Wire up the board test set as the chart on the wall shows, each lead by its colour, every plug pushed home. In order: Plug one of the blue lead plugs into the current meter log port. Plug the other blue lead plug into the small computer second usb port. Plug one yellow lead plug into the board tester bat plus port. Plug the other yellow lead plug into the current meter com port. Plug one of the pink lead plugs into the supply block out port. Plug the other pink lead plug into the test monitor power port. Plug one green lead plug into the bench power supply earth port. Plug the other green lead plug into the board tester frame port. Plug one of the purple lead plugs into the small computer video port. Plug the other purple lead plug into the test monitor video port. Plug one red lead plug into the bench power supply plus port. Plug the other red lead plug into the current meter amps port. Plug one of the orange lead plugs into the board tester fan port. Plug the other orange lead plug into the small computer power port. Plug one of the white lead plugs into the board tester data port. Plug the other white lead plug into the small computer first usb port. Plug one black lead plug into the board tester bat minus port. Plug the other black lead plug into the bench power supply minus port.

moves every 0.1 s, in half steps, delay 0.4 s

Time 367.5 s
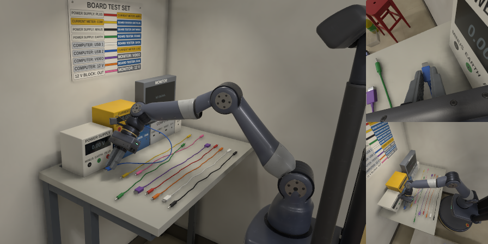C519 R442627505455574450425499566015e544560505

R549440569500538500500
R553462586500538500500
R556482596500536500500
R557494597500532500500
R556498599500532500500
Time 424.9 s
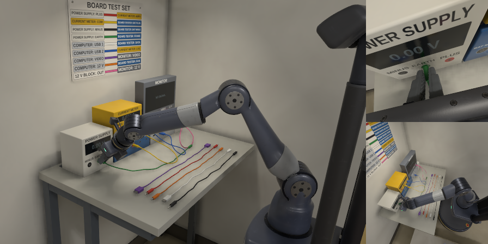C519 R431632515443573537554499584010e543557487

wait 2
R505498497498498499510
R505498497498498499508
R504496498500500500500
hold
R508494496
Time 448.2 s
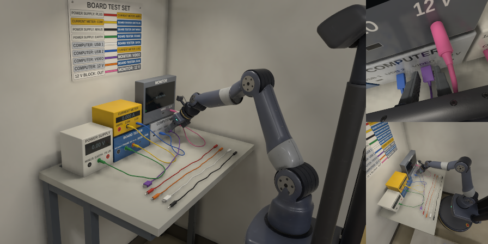C519 R490632608443574536553499585027e569553526

R548452449500492500500
R556436440500486500500
R556426442500476500500
R553426443500466500500
R548426436500462500500
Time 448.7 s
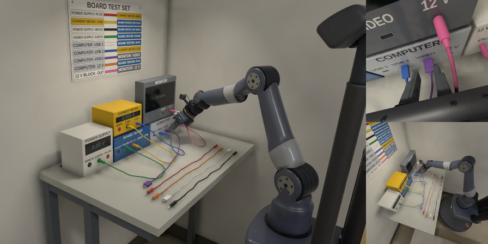C519 R496626601442574534551499586027e575547519

R533434426498462499500
R514450418498462499500
R495466410500460500500
R477480403500462500500
R466492397498462499500
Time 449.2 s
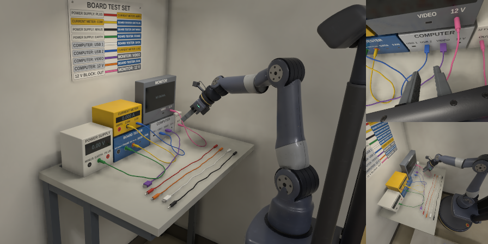C519 R508607584435574517524499597027e589539505

R461498394498462499500
R456498393500462500500
R458498394499464502500
R458500394499464502500
R458500397500464500500
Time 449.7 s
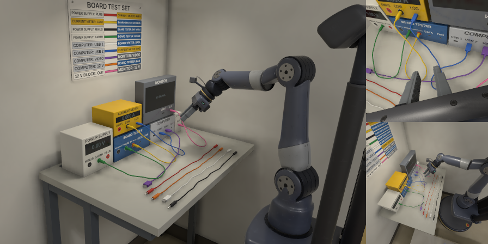C519 R503602560433574495492499600027e591537498

R456498396500464500500
R458498394498464499500
R461504400497464500500
R465512408499464502500
R467528415499462502500
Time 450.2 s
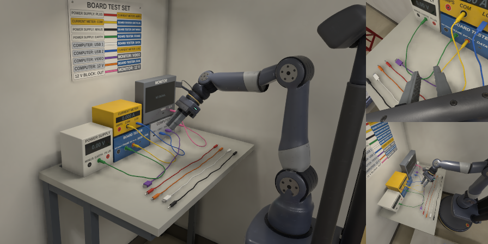C519 R490602528440575472456499590027e589537494

R472548427500462500500
R481572442500462500500
R489590457499464502500
R496592471499468502500
R498578480500474500500
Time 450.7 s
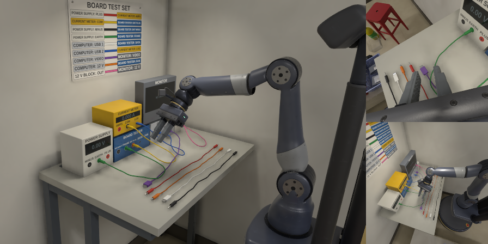C519 R480608504453575453428499570027e579539495

R499562486500484500500
R498548490
R499528494
R501510498500500500500
R502500501
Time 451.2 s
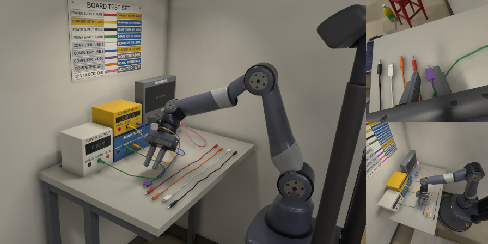C519 R477631496467574441412499548027e564545500

hold
hold
R498508496
R496518492
R499522492
R501522496502500501500
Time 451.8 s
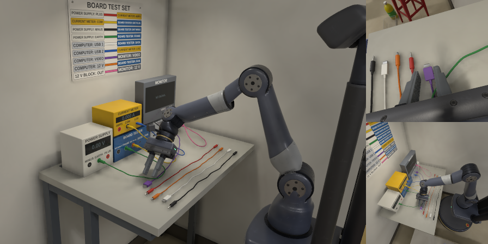C519 R477634495468574441412499548027e562546501

R500522497
R501518498
hold
R502500501
R502500501500500500473
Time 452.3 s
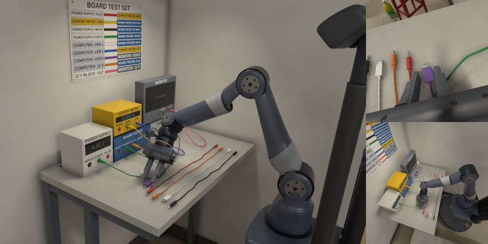C519 R476640494467574442412499548027e559548501

hold
hold
hold
hold
hold
